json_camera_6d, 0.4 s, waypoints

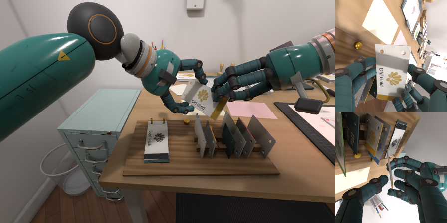R 116 -37 302, -73 30 61, -68 -27 -68, 10, tips 0 -14 145, 12 13 146, -12 13 146. L 66 -45 352, 71 28 64, 51 -84 -19, 54, tips 0 36 145, 12 -35 147, -12 -35 147. Base. Head -1 35. Camera 286, 0 -82 -57
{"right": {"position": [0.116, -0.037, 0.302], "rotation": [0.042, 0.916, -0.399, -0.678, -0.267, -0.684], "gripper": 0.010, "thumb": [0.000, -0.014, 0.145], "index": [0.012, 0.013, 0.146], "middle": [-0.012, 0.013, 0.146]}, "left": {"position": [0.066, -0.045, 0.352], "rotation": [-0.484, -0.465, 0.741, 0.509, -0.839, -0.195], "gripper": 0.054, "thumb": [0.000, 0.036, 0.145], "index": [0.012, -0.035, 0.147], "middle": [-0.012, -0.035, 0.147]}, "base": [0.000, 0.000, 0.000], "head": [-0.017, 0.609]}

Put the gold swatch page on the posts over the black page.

{"right": {"position": [0.146, -0.047, 0.275], "rotation": [0.280, 0.906, -0.318, -0.665, -0.056, -0.745], "gripper": 0.008, "thumb": [0.000, -0.013, 0.146], "index": [0.012, 0.012, 0.146], "middle": [-0.012, 0.012, 0.146]}, "left": {"position": [0.044, -0.026, 0.354], "rotation": [-0.402, -0.535, 0.744, 0.712, -0.693, -0.113], "gripper": 0.039, "thumb": [0.000, 0.032, 0.144], "index": [0.012, -0.031, 0.146], "middle": [-0.012, -0.031, 0.147]}, "base": [0.000, 0.000, 0.000], "head": [-0.018, 0.609]}
